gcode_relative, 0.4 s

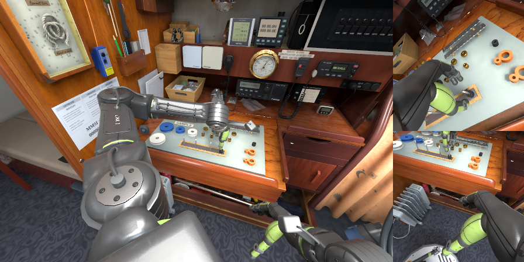R 282 141 63, -42 30 -86, 73 67 -12, 96, tips 15 -12 123, 21 106 124, 4 106 125, -13 107 122, -28 104 102. L 412 446 73, 0 0 -100, -76 -65 0, 41, tips 15 -19 124, 24 -75 125, 6 -74 125, -10 -41 66, -21 -40 59. Base. Head 59 38. Camera 64 77 530, 40 67 -62, 86 -51 0

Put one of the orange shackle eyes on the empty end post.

T2 G91 G1 X13.7 Y-21.4 Z16.4 A0.0 B0.1 C-28.4 S40.2
T2 M100 (index) 0.4 1.7 -0.3
T2 M100 (little) 0.0 1.0 0.5
